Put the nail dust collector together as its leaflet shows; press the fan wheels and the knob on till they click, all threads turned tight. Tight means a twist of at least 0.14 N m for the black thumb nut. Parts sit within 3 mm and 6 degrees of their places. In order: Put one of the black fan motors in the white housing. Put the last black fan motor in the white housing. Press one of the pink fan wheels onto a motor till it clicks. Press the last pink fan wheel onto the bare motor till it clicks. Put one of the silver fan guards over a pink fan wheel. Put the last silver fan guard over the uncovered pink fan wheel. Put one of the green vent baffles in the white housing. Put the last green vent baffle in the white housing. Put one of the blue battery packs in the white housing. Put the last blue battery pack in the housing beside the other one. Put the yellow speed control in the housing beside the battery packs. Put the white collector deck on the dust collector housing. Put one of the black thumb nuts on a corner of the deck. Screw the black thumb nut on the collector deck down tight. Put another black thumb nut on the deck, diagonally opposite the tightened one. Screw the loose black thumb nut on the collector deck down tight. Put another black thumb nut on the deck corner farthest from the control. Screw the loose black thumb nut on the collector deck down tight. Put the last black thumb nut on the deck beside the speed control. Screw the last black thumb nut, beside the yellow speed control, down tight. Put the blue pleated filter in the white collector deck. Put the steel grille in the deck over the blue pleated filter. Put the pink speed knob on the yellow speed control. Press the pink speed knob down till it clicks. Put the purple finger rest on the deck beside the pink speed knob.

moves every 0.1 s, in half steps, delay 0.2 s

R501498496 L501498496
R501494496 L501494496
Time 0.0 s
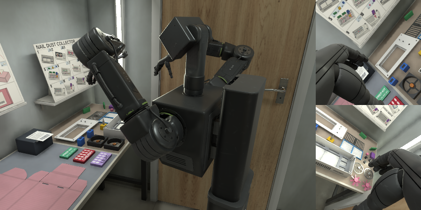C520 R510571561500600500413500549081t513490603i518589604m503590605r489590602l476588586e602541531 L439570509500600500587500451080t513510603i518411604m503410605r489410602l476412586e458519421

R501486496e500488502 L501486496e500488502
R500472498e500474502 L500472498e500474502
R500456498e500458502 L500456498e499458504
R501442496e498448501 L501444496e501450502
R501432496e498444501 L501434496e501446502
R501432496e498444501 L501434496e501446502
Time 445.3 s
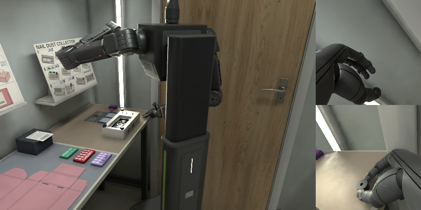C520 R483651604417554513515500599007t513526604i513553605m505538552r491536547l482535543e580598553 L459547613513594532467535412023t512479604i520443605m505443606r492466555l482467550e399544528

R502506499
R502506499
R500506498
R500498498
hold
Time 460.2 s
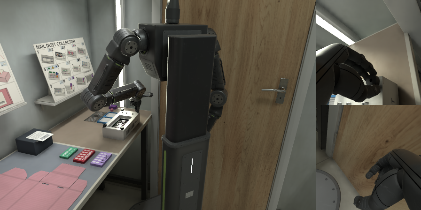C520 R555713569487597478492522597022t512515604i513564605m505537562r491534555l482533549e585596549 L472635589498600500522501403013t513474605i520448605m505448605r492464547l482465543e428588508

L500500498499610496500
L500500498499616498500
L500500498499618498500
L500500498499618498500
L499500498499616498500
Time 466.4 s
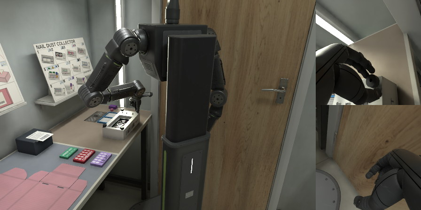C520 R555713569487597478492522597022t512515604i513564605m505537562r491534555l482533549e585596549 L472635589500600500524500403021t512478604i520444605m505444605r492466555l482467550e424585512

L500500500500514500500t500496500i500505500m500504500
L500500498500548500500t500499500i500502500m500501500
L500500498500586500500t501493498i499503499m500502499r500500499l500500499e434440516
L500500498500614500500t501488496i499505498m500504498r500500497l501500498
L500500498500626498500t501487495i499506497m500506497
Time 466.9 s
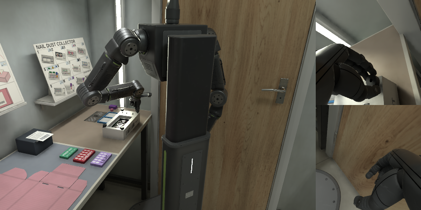C520 R555713569487597478492522597022t512515604i513564605m505537562r491534555l482533549e585596549 L472635589500600500506500400015t513475605i520447606m505447605r492466555l482467550e419580513

L500498498499630498500t501488496l501500498
L500498498499632498500r500500498l500500498e446370616
L499496498500626498500t503489497i499505499r500500498l500500498
L493496502500618498500i499504499r500500498l500500498
L491496504500616500500
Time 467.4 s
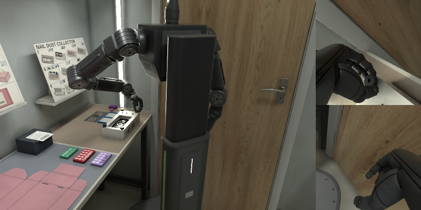C520 R555713569487597478492522597022t512515604i513564605m505537562r491534555l482533549e585596549 L473636588499600499424499435013t511473604i520449604m505447605r492466552l482467547e406558530

L495496503500622498500i499506498m500507498r500500498l500499498
L498496500499628496500t499491497i499509497r500500498
L500498500499632496500
L500498500499632498500e568508581
L500498498498632500500t499493498m500509497r500499499l500499499e575494587
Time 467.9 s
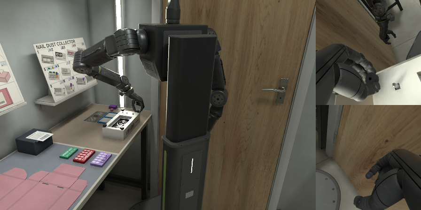C520 R555713569487597478492522597022t512515604i513564605m505537562r491534555l482533549e585596548 L472635589499600501401499516012t515471604i521446605m505446605r492466549l482466544e413554546

L499496498498602501500
L499496498498562501500
hold
Lt500490497i498507499m500507497r499499499l500500499
hold
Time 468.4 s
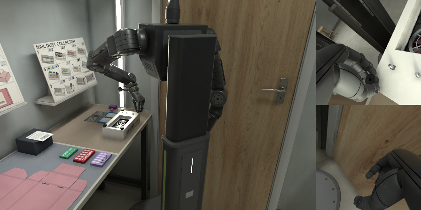C520 R555714569487597477492522597022t512515604i513564605m505537562r491534555l482533549e585596549 L472635589501600500436500577013t513472604i521447605m505447605r492465548l482465543e423553558

hold
L500500498500500500500
hold
hold
hold
L499498498500498500500t500492498i499505498m500505498
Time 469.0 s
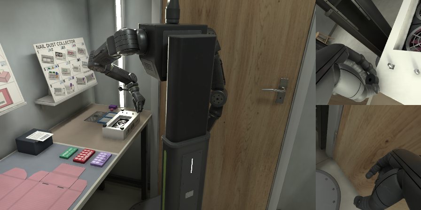C520 R555713569487597478492522597022t512515604i513564605m505537562r491534555l482533549e585596549 L472635589501600500438501578013t513473604i520447606m505447605r491464547l482465543e423554558

L499498498500490502500t500497499i500502499m500502499e494490500
L497498497500454502500t500501500i500499500m500499500
L499498498500414502500t500501500i500498500m500499500e448490454
L499498498500384500500t500502500i499498500m500499500
L499498498500370500500t500503500i499498500m500498500e431490423
L499498496500366498500t500504500i499497500m500497500
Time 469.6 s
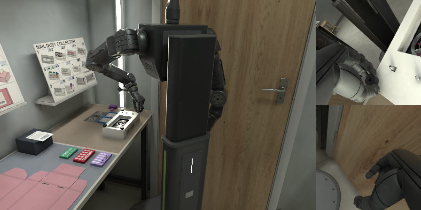C520 R555713569487597478492522597022t512515604i513564605m505537562r491534555l482533549e585596548 L472635589499600500418499557016t512474604i520445606m505445606r491464547l482465543e417552553

L499500496502366499500i500497500m500497499e446464445
L501498496502376499500m500498499e459466459
L507496496501392494500e469506443
L512494495502400492500m500501500e482568401
L509496496503392495500r500500501l500500501e502614370
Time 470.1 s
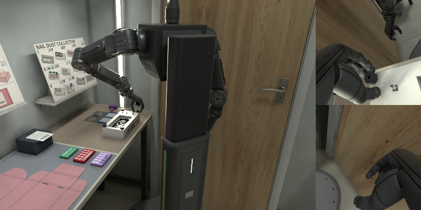C520 R555713569487597478492522597022t512515604i513564605m505537562r491534555l482533549e585596549 L471636589497600500405497469025t512478604i520440606m505441605r491464547l482465543e406548541

L500498498502378500500r500502503
L493498502503366503500i500501499r500501505l500501503
L493496504503362503500t500501500r500501503l501502505
L495496505505362503500i500501500r500500502
L498498501503370503500r500500502l500500503e590592463
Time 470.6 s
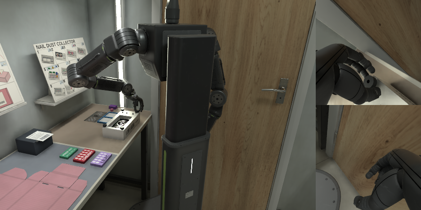C520 R555713569487597478492521597022t512515604i513564605m505537562r491534555l482533549e585596549 L473635588500600498457498410024t512478604i520442605m505442605r491466551l481466545e412572518

L498498500504408501500l500500501
Lr500500502l500500501
Lr500500502l501500501
L500500498501494502500
Ll501500501
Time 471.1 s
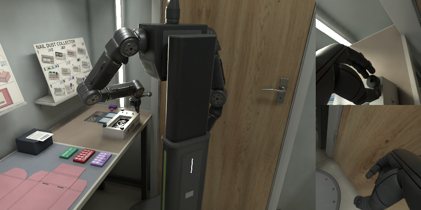C520 R555713569487597478492522597022t512515604i513564605m505537562r491534555l482533549e584596549 L472635589501600500523500403024t512479604i520442606m505442605r491466554l482467549e423584513

L500500498r500500501l500500501
Li500501500
L501500496500502500500t500495500i500506500m500504500
L501500496498504500500
L503500497498506500500i500506499m500504500
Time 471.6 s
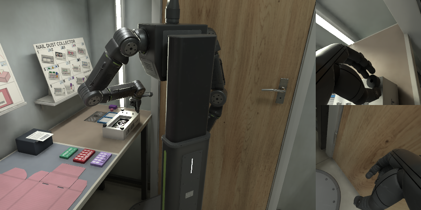C520 R555713569487597478492522597022t512515604i513564605m505537562r491534555l482533549e584596549 L472635589500600500525500403024t512479604i520443606m505442605r491466555l482467550e424584513

L502500499500506500500t500496500i500503499m500504500
L500500498500508500500t500501500i500501499m500504500
L500500498500508500500i500501500m500504500
L500500498500532500500t501496499i499503500m500501500
L500500498500572500500t501490498i499506499m500503499r500500498l500500498
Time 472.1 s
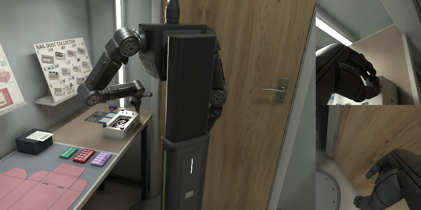C520 R555713569487597478492522597022t512515604i513564605m505537562r491534555l482533549e584596549 L472635589500600500521500402016t512476605i520446605m505448605r491466555l482467550e423583513

L501500496500606500500t502486496i499508497m500505497l501500498e426426525
L501500496500624500500t501487496r500500497
L501498496500630498500m500506497l501500498
L503498497499632498500r500500498
L500496498499624496500r500500498l500500498
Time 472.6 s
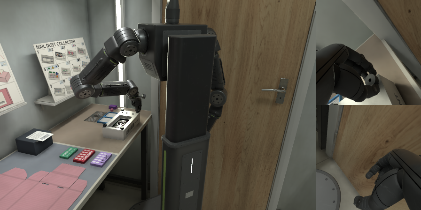C520 R555713569487597478492522597022t512515604i513564605m505537562r491534555l482533549e585596549 L473636588499600499462499408012t512473604i520448605m505448605r491466553l482467548e410569519

L496496501500612498500
L491498504500604500500t504488497i499505499r500500498l500500498
L493498504500610500500
L496496501500620498500t501490497i498508498r500499498l500499498e537506557
L498496500499628496500t498492497i497511496r500499498
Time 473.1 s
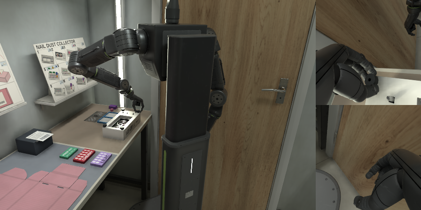C520 R555713569487597478492522597022t512515604i513564605m505537562r491534555l482533549e585596549 L472636588498600500405498468012t514471604i521446606m505447605r492466550l482467545e407550541

L500498498499632496500
L500498498499634498500e571510578
L500498498498626500500i498510497r500499499l500499499
L499496498498592501500
hold
